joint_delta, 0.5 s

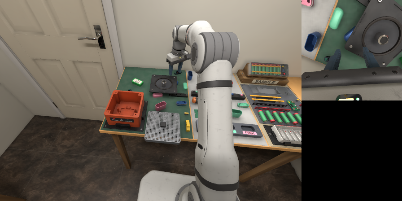R joints -10 40 70 0 69 -27, 698 111 85, 0 0 -100, -60 80 -1, 53. Torso joints 352. Base. Head 8 48. Camera 2 161 579, 66 9 -74, 14 -99 0

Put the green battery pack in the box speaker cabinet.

R393517469502514459500 B500500500
